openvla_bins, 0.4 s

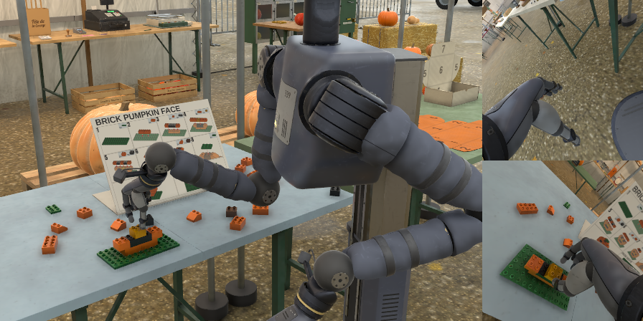R -269 155 1474, 0 95 33, -67 -24 70, 22, tips 15 20 124, 15 71 125, 7 44 63, -10 42 56, -22 42 51. L 71 387 1082, 6 93 36, 97 -14 21, 96, tips 15 12 123, 21 -106 124, 4 -106 125, -13 -107 122, -28 -104 102. Base. Camera 1523, 0 -94 -34

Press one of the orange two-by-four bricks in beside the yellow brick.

61 129 129 128 53 102 87 128 126 128 128 131 128 128 128 135 128 127 132 129 127 133 128 128 128 128 128 128 255 128 128 128 128 128 128 128 128 128 128 128 128 128 128 128 128 128 128
